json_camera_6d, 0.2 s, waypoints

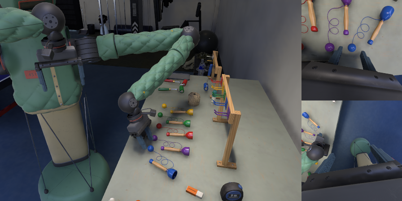R -294 -56 699, 0 85 52, -92 20 -33, 110. L -15 189 936, 38 87 31, -43 47 -77, 55. Camera 1495, 0 -86 -52
{"right": {"position": [-0.294, -0.056, 0.699], "rotation": [0.382, 0.480, -0.790, -0.924, 0.197, -0.328], "gripper": 0.110}, "left": {"position": [-0.015, 0.189, 0.936], "rotation": [0.818, -0.159, -0.553, -0.431, 0.468, -0.771], "gripper": 0.055}}

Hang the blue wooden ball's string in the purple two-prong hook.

{"right": {"position": [-0.294, -0.055, 0.700], "rotation": [0.382, 0.480, -0.790, -0.924, 0.198, -0.327], "gripper": 0.110}, "left": {"position": [-0.007, 0.207, 0.942], "rotation": [0.818, -0.159, -0.553, -0.432, 0.466, -0.773], "gripper": 0.055}}
